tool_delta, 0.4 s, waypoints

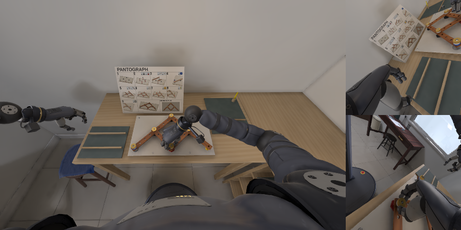R -5 571 237, 1 100 0, -93 1 -37, 17, tips 14 32 123, 24 64 125, 5 63 124, -10 40 59, -21 39 54. L -475 489 311, 1 100 0, -56 0 -83, 41, tips 15 -19 124, 24 -75 125, 6 -75 125, -10 -40 65, -21 -39 59. Base. Head -9 53. Camera 640, 0 80 61, 100 0 0

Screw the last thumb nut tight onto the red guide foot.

R501501500499500597485t505530487i497483494m500488495r500501498l500501499 L500500500500500500501t500500500i500500500m500500500r500500500l500499499 B500500500
